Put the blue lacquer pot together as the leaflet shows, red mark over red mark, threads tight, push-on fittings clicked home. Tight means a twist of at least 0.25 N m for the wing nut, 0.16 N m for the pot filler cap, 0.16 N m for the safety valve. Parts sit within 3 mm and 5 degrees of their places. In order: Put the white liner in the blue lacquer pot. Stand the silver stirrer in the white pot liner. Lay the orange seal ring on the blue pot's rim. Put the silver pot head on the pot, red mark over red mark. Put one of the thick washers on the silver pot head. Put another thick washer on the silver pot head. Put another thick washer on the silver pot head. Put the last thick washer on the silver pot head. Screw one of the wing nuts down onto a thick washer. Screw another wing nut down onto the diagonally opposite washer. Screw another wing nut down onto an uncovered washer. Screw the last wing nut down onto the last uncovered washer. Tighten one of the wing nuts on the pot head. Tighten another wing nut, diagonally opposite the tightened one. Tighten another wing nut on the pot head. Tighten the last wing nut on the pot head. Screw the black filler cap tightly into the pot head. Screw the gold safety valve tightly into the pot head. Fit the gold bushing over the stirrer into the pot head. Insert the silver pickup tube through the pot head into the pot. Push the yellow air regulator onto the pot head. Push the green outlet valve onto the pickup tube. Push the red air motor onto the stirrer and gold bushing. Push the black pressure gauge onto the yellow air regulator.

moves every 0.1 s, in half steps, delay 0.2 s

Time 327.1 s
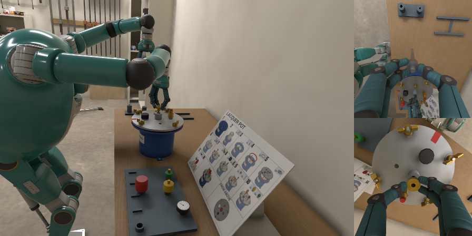C521 R488585495500600500428500570021t500480646i512518646m488517646e475535421 L463553564500600500597500524013t500517645i512484646m488489646e405509608

R498514501
R498512501
R500508500
hold
hold
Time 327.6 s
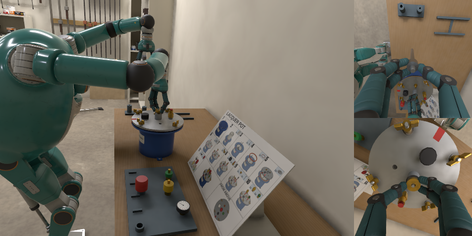C521 R487588495502600500428502570021t500480646i512518646m488517646e475536422 L463553564500600500597500524013t500517645i512484646m488489646e405509608

hold
R500506500
R500512500t500505498i500497499m500498499
Rt500502500i500499500m500499500
Rt500499500i500501500m500501500
Rt500497500i500502500m500502500
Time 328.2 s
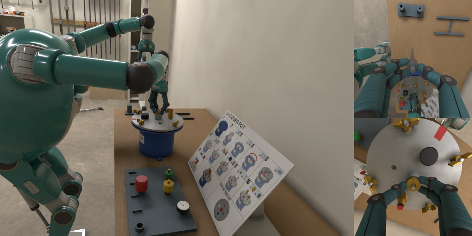C521 R487590495502600500428502570021t500480645i512518646m488518646e475537422 L463553564500600500597500524013t500517645i512484646m488489646e405509608

Rt500496500i500503500m500503500
Rt500496500i500504500m500505500
Rt500496500i500505500m500507500
Rm500505500
hold
